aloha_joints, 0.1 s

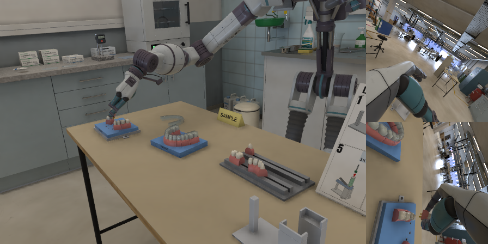R joints 26 51 -8 95 33 -47 -31, 729 -583 105, 34 -54 -77, 84 53 0, 10, tips 21 37 153, 23 80 155, 9 55 79. L joints 39 33 0 124 45 -66 77, 715 221 464, 43 -81 -39, -89 -45 -5, 119, tips 21 13 152, 30 -130 154, 6 -130 154. Torso joints 527. Camera 1411 376 449, -71 -61 -34, -64 77 -6
[0.689, 0.583, -0.002, 2.160, 0.790, -1.151, 1.343, 1.00, 0.021, 0.013, 0.152, 0.030, -0.130, 0.154, 0.006, -0.130, 0.154, 0.447, 0.887, -0.144, 1.654, 0.578, -0.818, -0.537, 0.08, 0.021, 0.037, 0.153, 0.023, 0.080, 0.155, 0.009, 0.055, 0.079, 0.527]

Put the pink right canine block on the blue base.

[0.689, 0.583, -0.001, 2.161, 0.791, -1.151, 1.343, 1.00, 0.021, 0.013, 0.152, 0.030, -0.130, 0.154, 0.006, -0.130, 0.154, 0.444, 0.883, -0.142, 1.625, 0.570, -0.794, -0.540, 0.00, 0.022, 0.045, 0.151, 0.024, 0.072, 0.153, 0.009, 0.055, 0.079, 0.527]
